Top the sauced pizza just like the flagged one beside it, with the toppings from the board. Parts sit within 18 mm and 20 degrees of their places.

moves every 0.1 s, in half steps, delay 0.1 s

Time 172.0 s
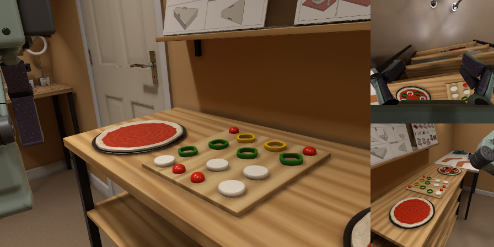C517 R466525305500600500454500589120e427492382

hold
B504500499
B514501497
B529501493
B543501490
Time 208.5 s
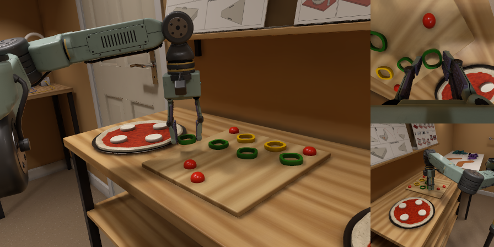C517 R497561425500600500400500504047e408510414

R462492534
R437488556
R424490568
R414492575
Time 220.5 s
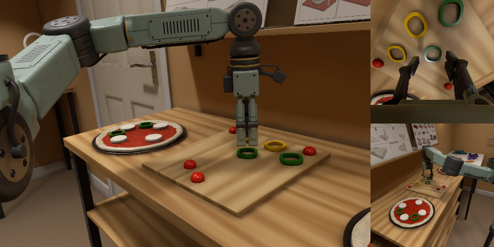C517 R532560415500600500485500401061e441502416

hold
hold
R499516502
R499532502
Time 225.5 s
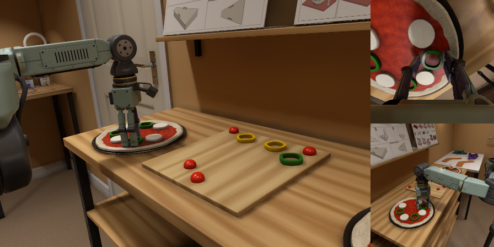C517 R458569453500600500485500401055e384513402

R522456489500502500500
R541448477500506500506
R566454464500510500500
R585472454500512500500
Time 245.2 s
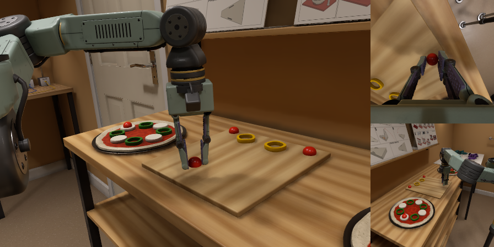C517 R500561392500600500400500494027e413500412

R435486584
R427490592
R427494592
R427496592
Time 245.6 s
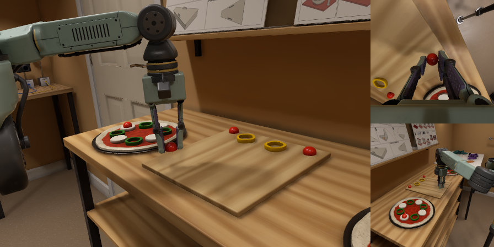C517 R486558409501600499400500494027e398504408

R427498592e448512472
R426500595
R428500594
R428502594
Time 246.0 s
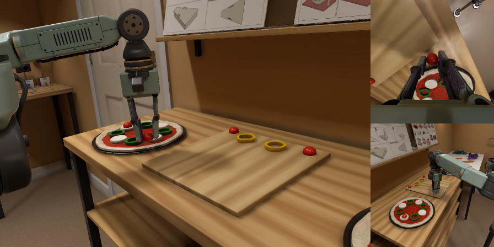C517 R470557430501600499400500494027e384509401

R428502594
R427500592
R429502592
R432510589
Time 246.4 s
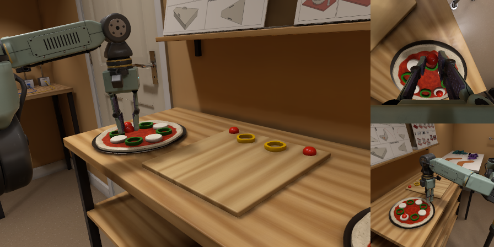C517 R454558449501600499400501494027e381512399

R440522580
R463532551
R485540521
R501534502
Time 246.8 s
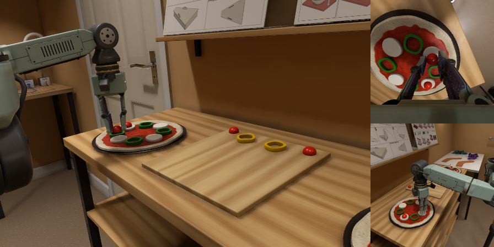C517 R446564460500600499400500494027e380516400

R504522499
R502512499
R500506500500500500510
hold
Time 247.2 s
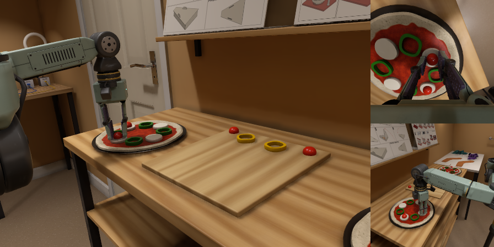C517 R446567460500600500400500494028e380517400

hold
hold
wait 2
R502488501
R511474501502500499500
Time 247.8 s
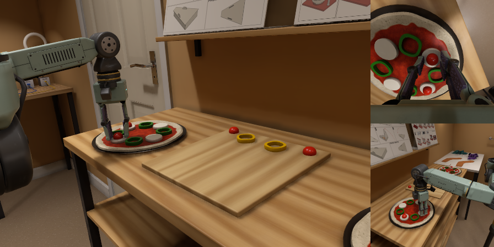C517 R446567460500600499400500494037e380517400

R535460500504508501500
R562456498507518504483
R591464498512528505500
R608482499513532502500
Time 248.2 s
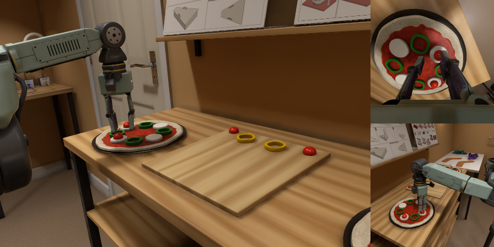C517 R455559460499600503400499502034e387512404

R616494499513534502500
R616500499513532502500
R616500499515532500500
R618500498516534497500
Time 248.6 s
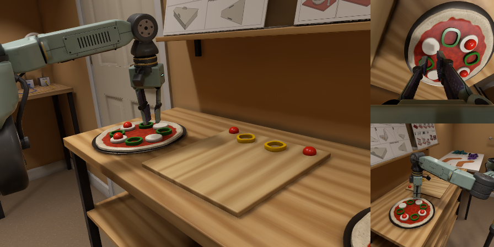C517 R475558460498599512403496523020e398510410

R616500499516534497500
R618500498516534497500
R618500498513532496500
R616502499513532494500
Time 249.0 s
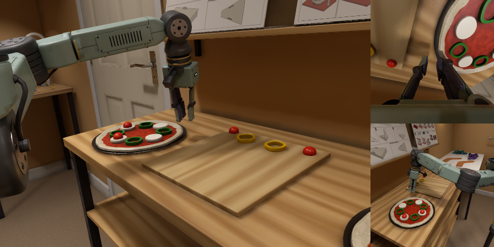C517 R500558460503597522411493545020e413510416

R612504498513530494500
R604506499513528494500
R579506500511522495500
R554504499507516496500
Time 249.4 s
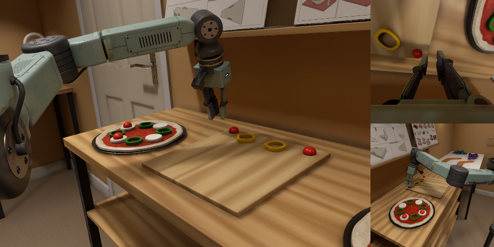C517 R525558459513595529423491563020e431511419

R532502501503508497500
R517502501
R508502500
hold
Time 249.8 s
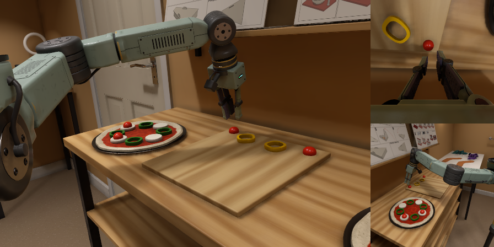C517 R531559459516594530426490567020e434512419

R500500500
hold
hold
hold
R503514503
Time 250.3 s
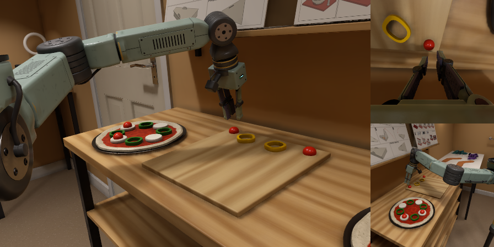C517 R531559459516594531426491567020e434512419

R507528508
R509536510
R509530508
R506522505
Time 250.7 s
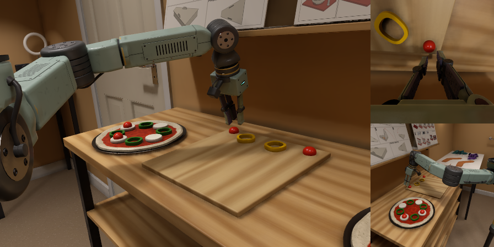C517 R533565461516594530426491567020e436514419

R503516503
R496512495498502501500
R490506486495502504500
R482504474491502505500
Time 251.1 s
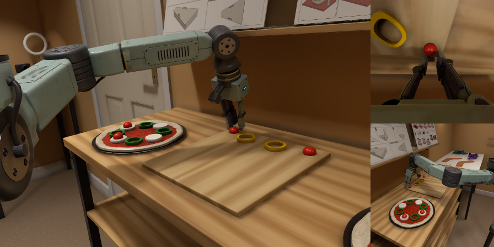C517 R533568460515594529427491568020e436516420

R477502465487500506500
R471504458484500509500
R471502457484502509500
R472502456484502509500
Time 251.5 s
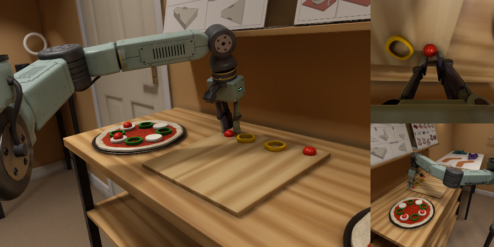C517 R527568452510598519428494569020e433515420

R474502462486500508500
R480502468488500508500
R485498477489500505520
R492484488491500505500
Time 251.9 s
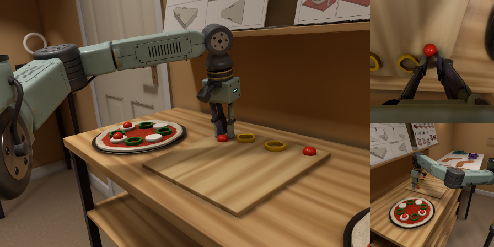C517 R523568445506599511428496570021e431515419

R496470493493500504500
R494464487489500505500
R488468481485500506500
R486480481487500506500
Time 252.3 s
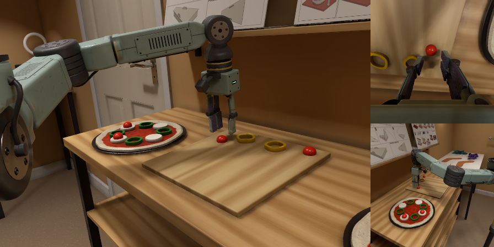C517 R521562443502600503428499570040e433512419

R489492484493500504500
R493500492497500503500
hold
R500500500
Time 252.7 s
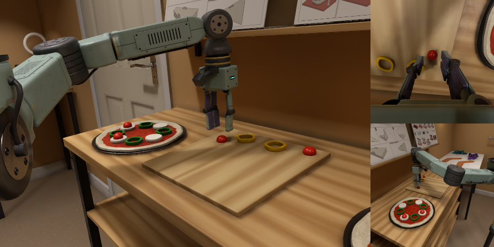C517 R520561441500600500428500570040e432512419

hold
R500502500
R501516504
R502532506
R504538505
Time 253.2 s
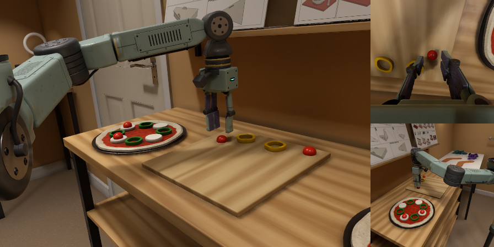C517 R520564441500600500428500570040e433513419

R502532501
R500520500
R498514501500500500485
R500508500
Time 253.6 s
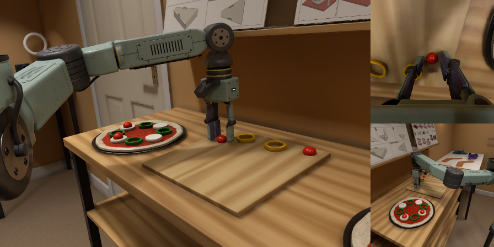C517 R520569441500600500428500570040e433516420

hold
hold
hold
hold
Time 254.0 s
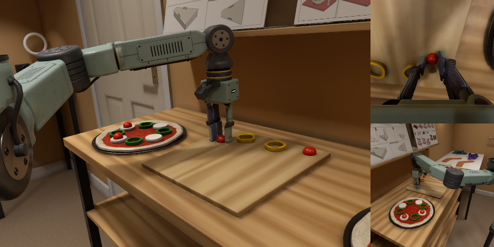C517 R520569441500600500428500570028e433516420

hold
R500496500
R500490500
R500476500
R500466500
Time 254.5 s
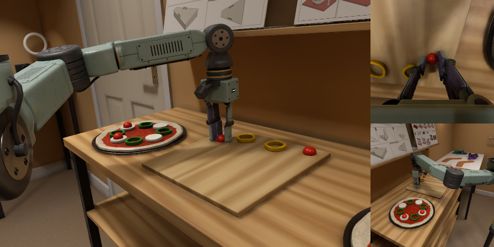C517 R520568441500600500428500570027e433515419

R500466500
R500472500
R500484500
hold
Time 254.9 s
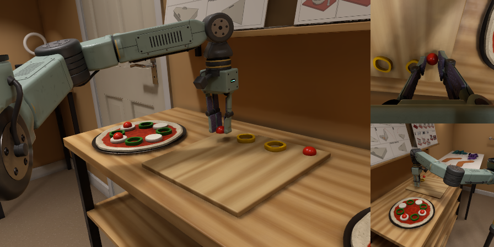C517 R520561441500600500428500570027e433512419

hold
R484494515500494500500
R464486534500486500500
R440482557500476500500
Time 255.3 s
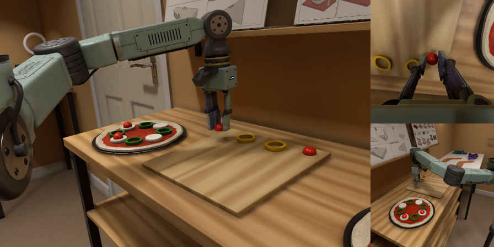C517 R517560444500600500425500567027e431511419

R427486570500470500500
R419492578500466500500
R417494579500466500500
R417498579500468500500
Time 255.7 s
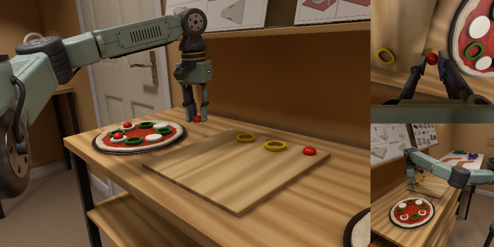C517 R501558459500600500412501548027e422511418

R417500579501468502500
R417502579501466502500
R419504578502466499500
R423514573502470499500
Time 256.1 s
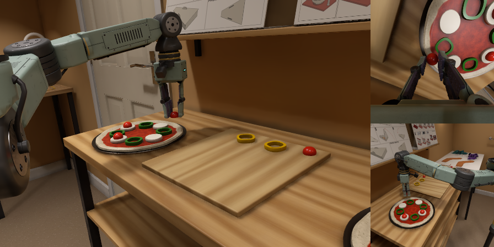C517 R484558476500600500404500526027e417511417

R436524560500476500500
R463534536501484502500
R487536512
R498530501
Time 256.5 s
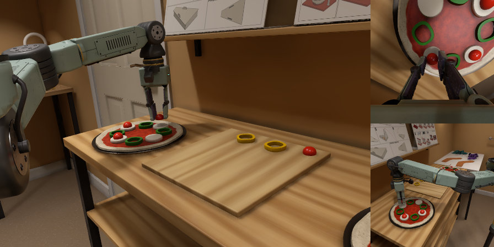C517 R475564484500600499401500514027e416515417

R500520500
R500512500
R502508499500500500509
hold
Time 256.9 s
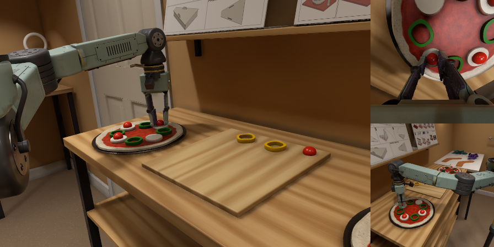C517 R475567484500600500401500514029e415516417

hold
hold
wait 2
R502488499
R507474496500502500500
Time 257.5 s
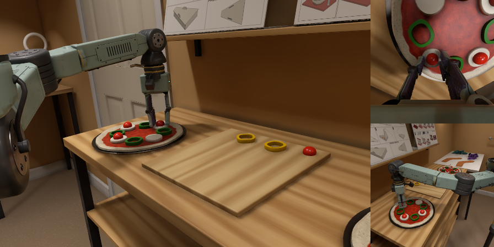C517 R475567484500600500401500514036e415516417

R525460480502508499500
R546456464504514501484
R570464446506520500500
R583480436508524500500
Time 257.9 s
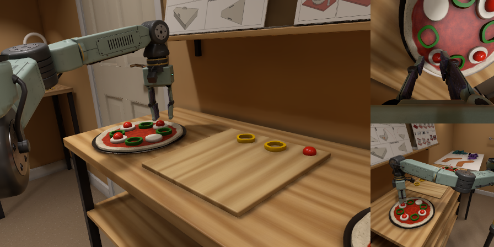C517 R480560480500600501402500519036e416512417

R588494432508526500500
R590498432508528500500
R594498429508528500500
R592500429508526498500
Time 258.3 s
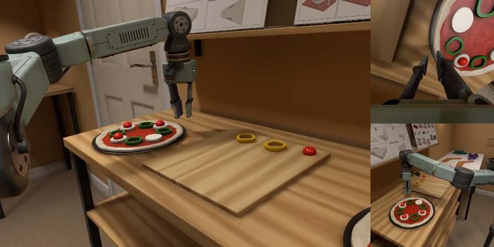C517 R500558465501600508408497539020e422509417

R592500429508526498500
R592500431508526498500
R592500429508528498500e552504506
R590500432507528496500
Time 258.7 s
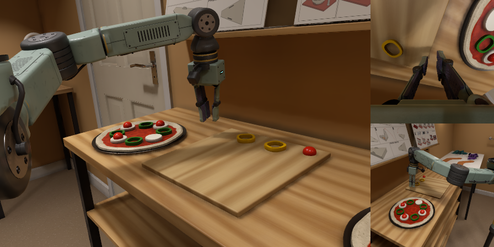C517 R516558452503599513415496553020e429509418

R590500432507526496500
R590500432507526496500
R590500430507526496500
R592502429507526494500
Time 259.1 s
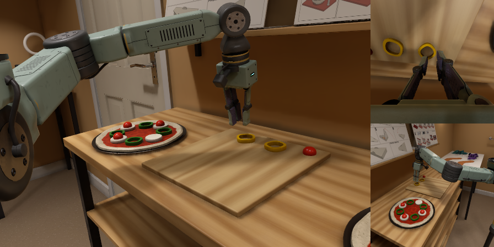C517 R535558438508598517427494568020e441509418

R592502429507526494500
R592504431507526494500
R584504438507524494500
R578504439505524494500
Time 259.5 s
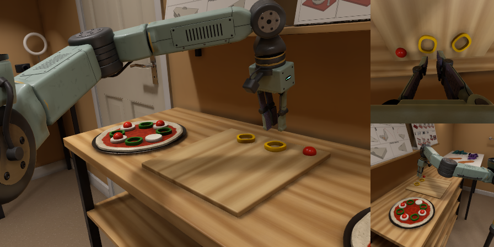C517 R556558422516597520442493581020e458509416

R557504454505518496500
R539504470503510497500
R524502482501506498500
R514500490
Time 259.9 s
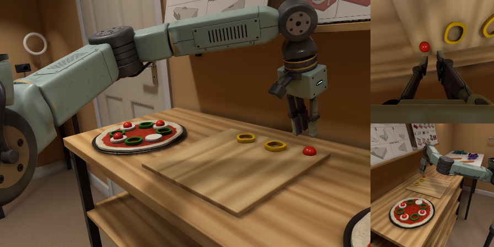C517 R566559414520596521451491587020e465509414

hold
R502500499
hold
hold
R504514501
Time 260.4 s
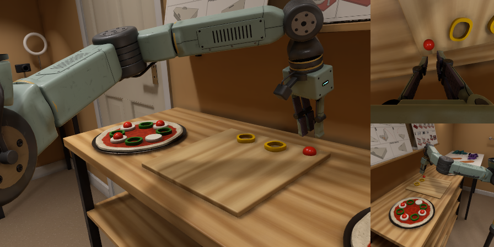C517 R568559413521596521452492587020e466509413

R507528504
R510536505
R509532503
R507524502
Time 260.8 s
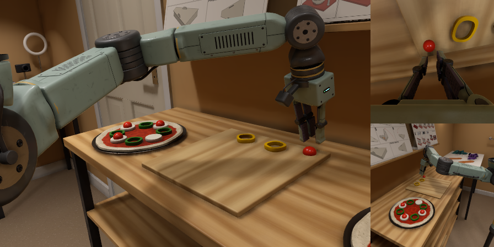C517 R570564413521596521452492587020e468512413

R502516501
R493510496499500502500
R482506489495500506500
R473504481490500509500
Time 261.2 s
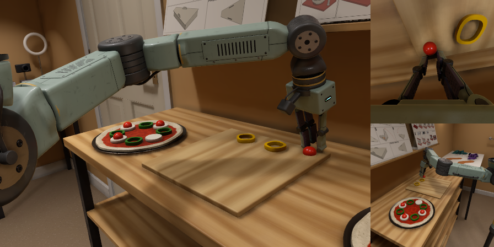C517 R570567413520596520452492587020e468513413

R467502474488502510500
R464502469487502512500
R464502469489500512500
R470502476491500511500
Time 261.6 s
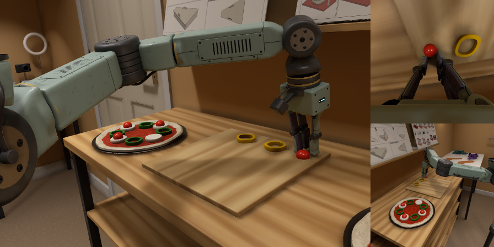C517 R564568408514598513453495588020e466513414

R476500482492500509520
R486484489493500506500
R492470494493500506500
R491462490492500509500
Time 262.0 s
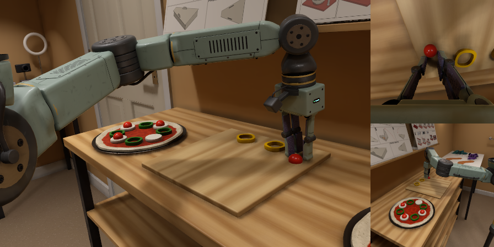C517 R558567404508599508453497588028e464513415

R485468486489502512500
R481480487491502511500
R485492490494500508500
R489498493
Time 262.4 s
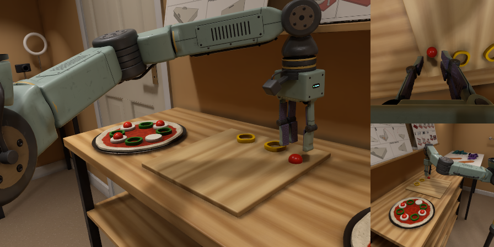C517 R555561402501600501454500589040e466510414

R497500497
hold
hold
R502518501
